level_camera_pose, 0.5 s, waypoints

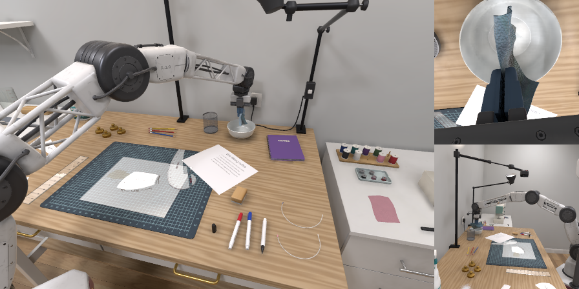R 102 491 1033, 0 100 0, 98 0 -21, 2. Camera 624, -2 55 84, 100 3 0
R526623508500600500598500479002

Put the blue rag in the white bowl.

R527623509500600500598500479004
